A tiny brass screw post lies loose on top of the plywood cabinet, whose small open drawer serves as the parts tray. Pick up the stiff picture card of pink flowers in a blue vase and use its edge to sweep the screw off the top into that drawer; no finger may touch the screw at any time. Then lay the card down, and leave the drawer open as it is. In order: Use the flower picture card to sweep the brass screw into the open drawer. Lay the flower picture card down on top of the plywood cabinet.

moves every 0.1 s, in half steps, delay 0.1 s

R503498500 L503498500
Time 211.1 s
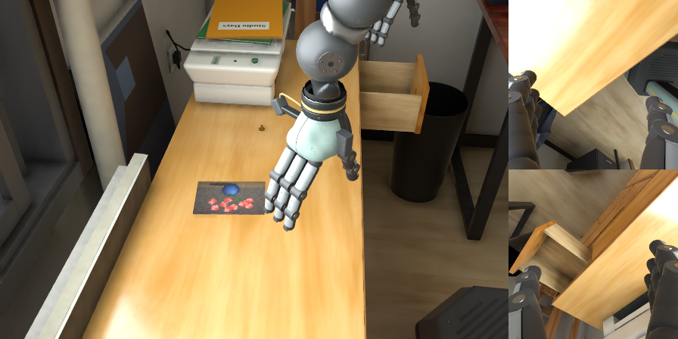C540 R584642555501600500420501440126t500425645i523574647m500574647r477574647e655546556 L522638397500600499579501561126t500576645i523426647m500426647r477426647e557524453

Lt500492504i500504502m500504502r500504502
Lt500462511i500514506m500514506r500514506
Lt500429507i500537510m500537510r500537510
R504498499 Lt500405489i500557507m500557507r500557507
Lt500414476i500545504m500545504r500545504
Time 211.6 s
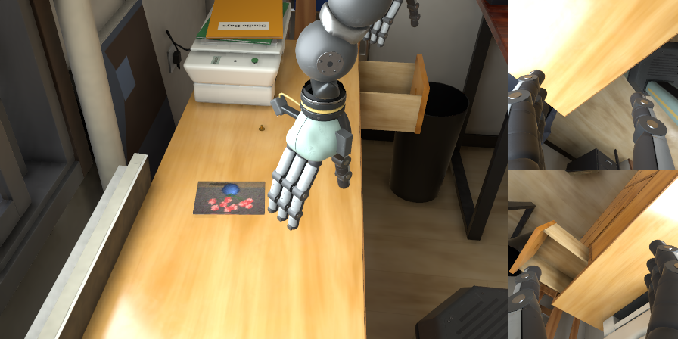C540 R584642555501600500420501440126t500425645i523574647m500574647r477574647e655546556 L522638398500600499579501561089t500547655i523440652m500440652r477440652e557524453

hold
hold
Lt500480486i500510499r500510499
Lt500485488i500507499m500514499r500507499
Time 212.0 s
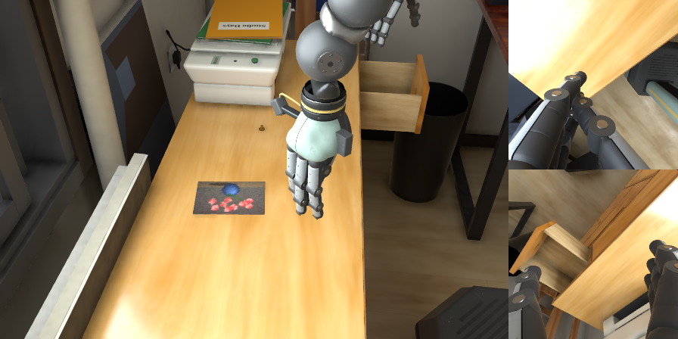C540 R584642555501600500420501440126t500425645i523574647m500574647r477574647e655546556 L522638397500600499579501561000t500479643i523484657m500469658r477484657e557524453

R508494503 L498500504498504504500
R515486508 L488506511498508510500t500485487m500515500
R528472518 L474514522495514518500t500484486
R539460527 L459522530493520528500t500485486m500514500
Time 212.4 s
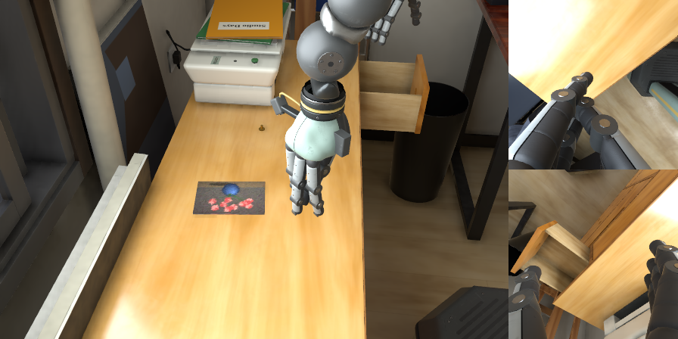C540 R585641556501600500420501440126t500425645i523574647m500574647r477574647e656545557 L520639399497600498581504558000t500479642i523491656m500467658r477491656e557525454

R547450535 L448528541492526535500t500484485m500514500
R555440541 L433536549489534544500t500484485m500512500e496530542
R560436543 L426542553487538548500t500484484m500510500e490538539
R561434541 L425544554489538549500t500483483e483550532
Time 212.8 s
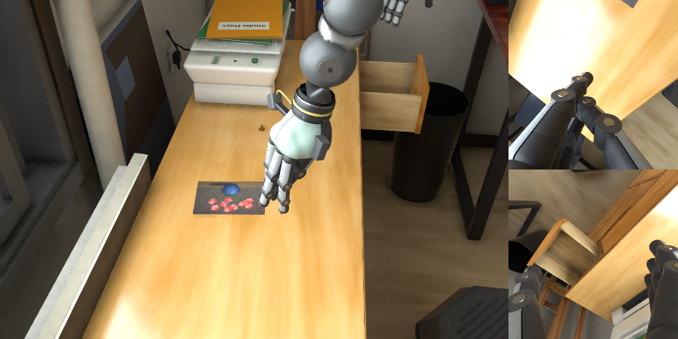C540 R594631563501600500420501440126t500425645i523574647m500574647r477574647e667538562 L508645407472596495587528541000t500479642i523491656m500466658r477491656e557530463

R560434543 L423544553489538549500t500487487m500510500e477560528
R560436543 L422542551489538549500t500488488e472586537
R557442540 L429538547489534546500m500509500e477608552
R551448537 L441536542490530539500t500488489e487620556
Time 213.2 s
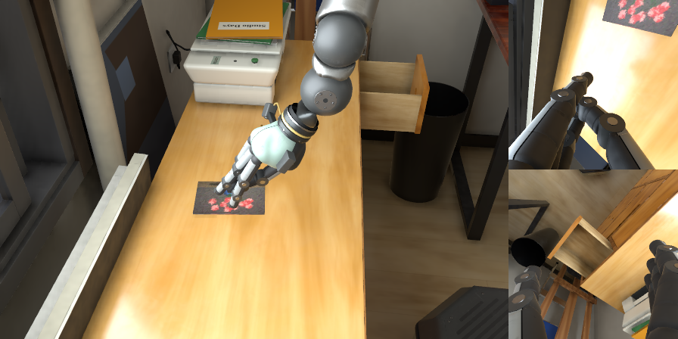C540 R606617572500600500420500440126t500425645i523574647m500574647r477574647e680529565 L490654418439580499579560512000t500480641i523491656m500466658r477491656e552543469

R542458530 L454528533493524531500m500508500e497610549
R529470519 L470518520496516523500t500488489e505584537
R517482509 L484508509498510513500t500489490e505554523
L497504503m500507500
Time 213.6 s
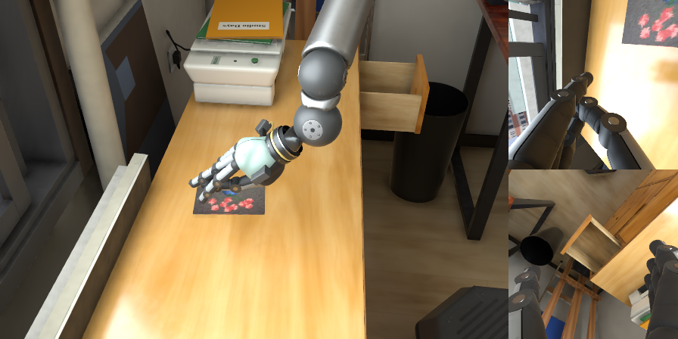C540 R615608579501600500420500440126t500425645i523574647m500574647r477574647e688524565 L478660426423564508564577495000t500480640i523491656m500466658r477491656e551565479

hold
R504500499 Lt500490491m500506499
L503496500t500489490m500506499
Lt500490491m500507499
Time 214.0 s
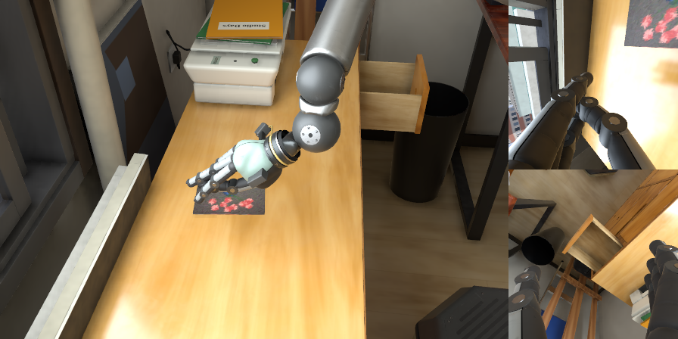C540 R615607579501600500420501440126t500425645i523574647m500574647r477574647e689524565 L478661426422562509562578493000t500480641i523491656m500466658r477491656e551568480

Lt500488490m500508498
R506498500 L503494497t500486489m500508498
Lt500487490m500505498
L504494499499500501500t500491493m500509498
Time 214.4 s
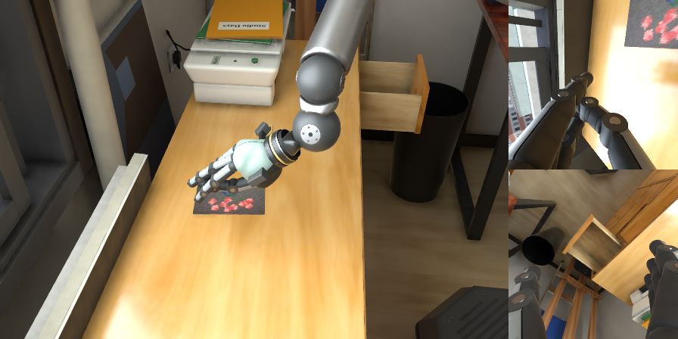C540 R616607579501600500420501440126t500425645i523574647m500574647r477574647e689524565 L478661427422562509562578493000t500479639i523491656m500469657r477491656e551568481

R504498499 Lt500490491m500511499
Lt500492493
Lt500494494
L503498497t500493493e513536523
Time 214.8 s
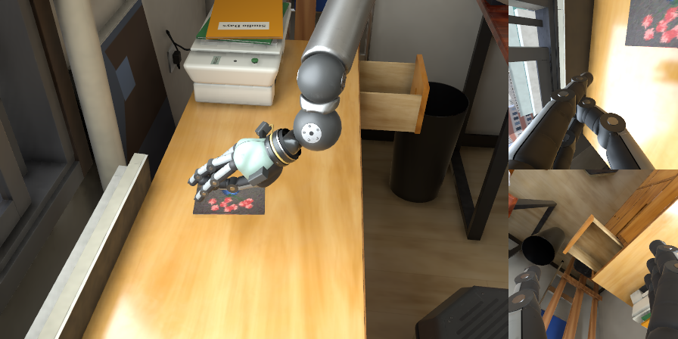C540 R616607579501600500420501440126t500425645i523574647m500574647r477574647e689524565 L478660427422562509562578493000t500476638i523491656m500468656r477491656e552568481

Lt500491491m500510500e530580546
L504500499e539604551
Lt500493493e543606542
L503498497t500493493m500512499e543604531
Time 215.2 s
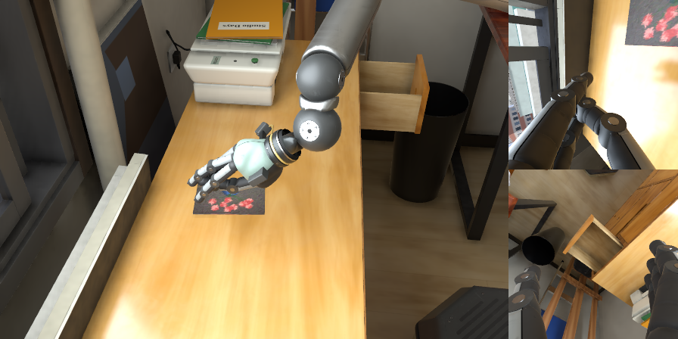C540 R616607579501600500420501440126t500425645i523574647m500574647r477574647e689524565 L478660426422562509562578493000t500476637i523491656m500467657r477491656e557582488

Lt500492492m500510499e546604520
L503496497501498501500t500491492m500510499e549598511
L503496497t500493493m500509500e548592504
Le547590494
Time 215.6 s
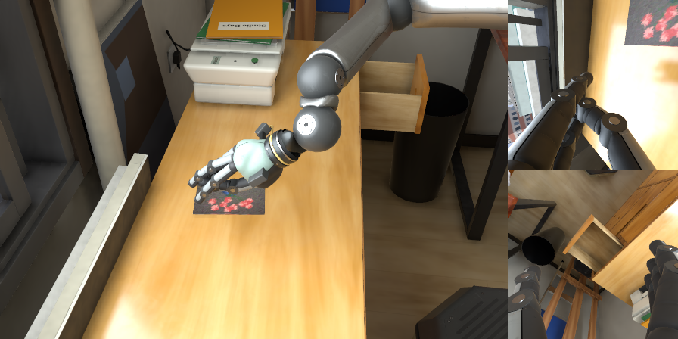C540 R616607579501600500420501440126t500425645i523574647m500574647r477574647e689524565 L478660426422562509562578493000t500477637i523491656m500468656r477491656e566604492

L503498497t500492492e547584489
Lt500491492e546576482
L503496497t500489490e543568479
Lt500492493m500511499e542562477
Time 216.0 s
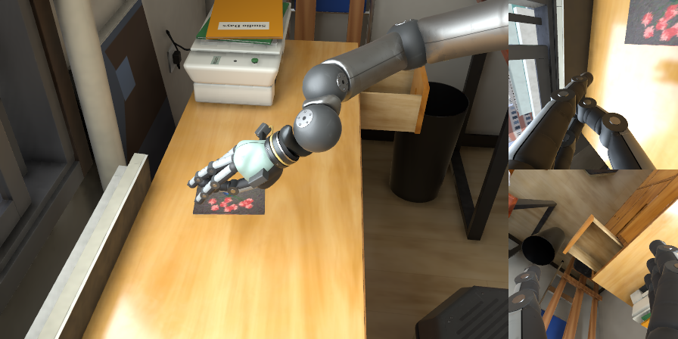C540 R616607579501600500420501440126t500425645i523574647m500574647r477574647e689524565 L478660427422562509562578493000t500477637i523491656m500467657r477491656e576624489

L503496497t500491492m500510499e539558474
Lt500492494m500511499e538552473
Lt500493494m500510499e535546473
L501496499t500492494m500511498e531540471
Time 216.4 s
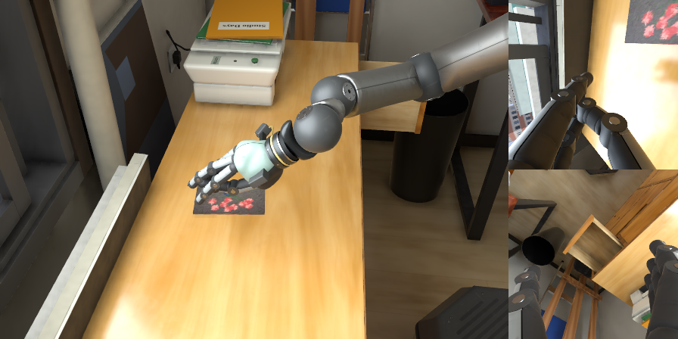C540 R616607579501600500420501440126t500425645i523574647m500574647r477574647e689524565 L478660426423563509562578493000t500476637i523491656m500468656r477491656e585638482

L501496499500500503500t500493494m500510499e529538470
Lt500491493e526534470
L501496499t500494494m500510500e522532468
Le519528465
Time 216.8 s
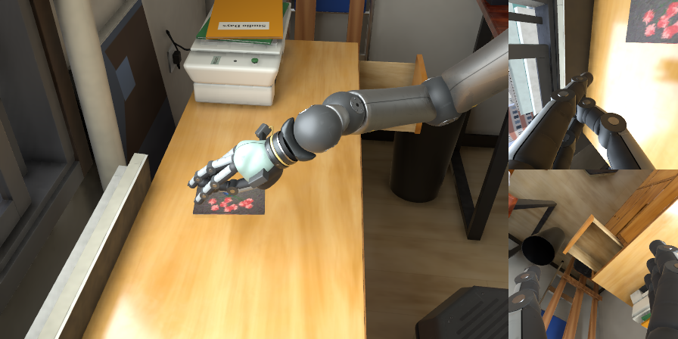C540 R616607579501600500420501440126t500425645i523574647m500574647r477574647e689524565 L478660427422562509562578493000t500476637i523491656m500468656r477491656e592647475

Lt500492492e520528462
L501496499t500494494m500512499e518526461
Lt500493494m500511500e514524462
Lt500492493m500510500
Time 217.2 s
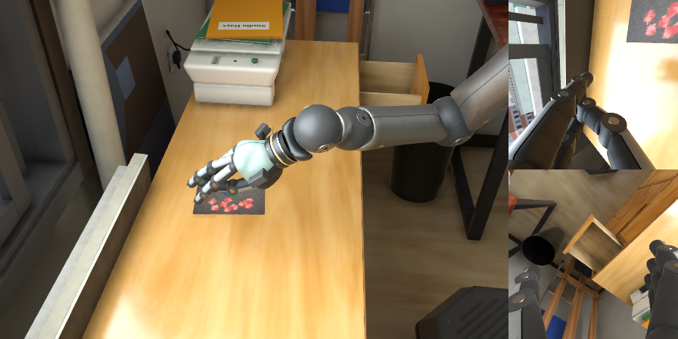C540 R616607579501600500420501440126t500425645i523574647m500574647r477574647e689524565 L478660426422562509562578493000t500476636i523491656m500467656r477491656e596653466

Lt500493494m500510499
hold
Lt500491493m500511499
Lm500510499
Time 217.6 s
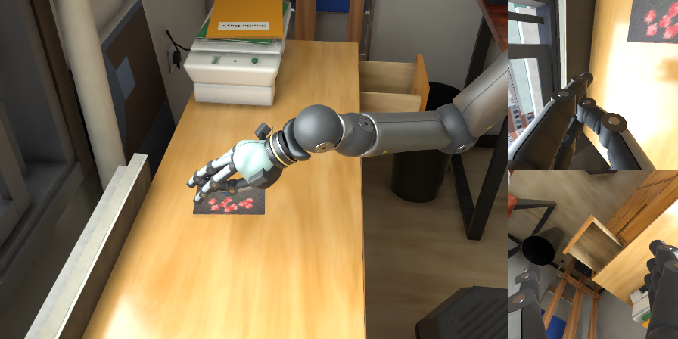C540 R616607579501600500420501440126t500425645i523574647m500574647r477574647e689524565 L478660427422562509562578493000t500476637i523491656m500468656r477491656e597655464

Lt500493494
L497494503501498501500
L486490511t500492493e498510474
L474486522504500502500t500494495e493514457
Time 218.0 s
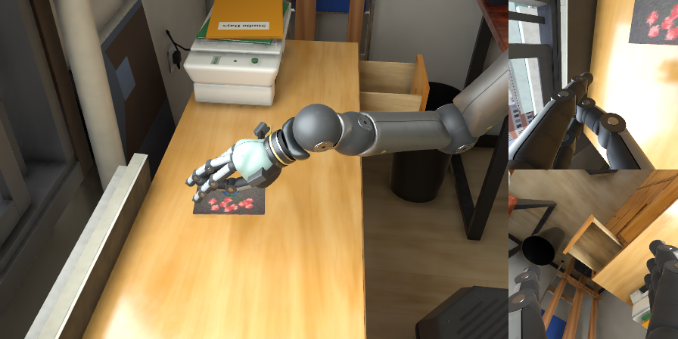C540 R616607579501600500420501440126t500425645i523574647m500574647r477574647e689524565 L477660427422562509562579494000t500475636i523491656m500467656r477491656e597655464

L464484531506498500500t500494494e487514449
L459488544506498500500t500492493e485514440
L459494558504498499500t500494494m500510500e484514430
L465508565504498496500e483510423
